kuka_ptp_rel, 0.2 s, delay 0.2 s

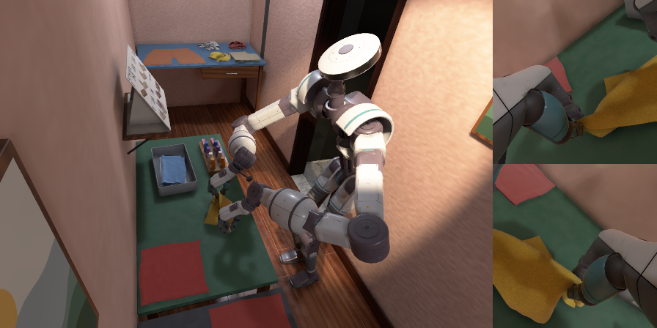R joints 66 28 -67 118 16 -101 65, 617 2 64, 1 -13 -99, 100 1 1, 0, tips 20 47 154, 28 66 156, 6 65 154. L joints 94 62 -98 124 33 -61 74, 619 215 64, 1 0 -100, -100 9 -1, 0, tips 21 -44 154, 32 -63 155, 6 -64 154. Torso joints 496. Base. Camera 861 1038 1110, -27 -74 -62, -96 29 7

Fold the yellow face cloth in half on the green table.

R: PTP_REL {A1 -0.35, A2 0.14, A3 -0.12, A4 0.96, A5 -0.28, A6 -0.64, A7 0.32}
L: PTP_REL {A1 0.01, A2 0.57, A3 -0.34, A4 1.27, A5 -0.59, A6 -0.47, A7 0.66}
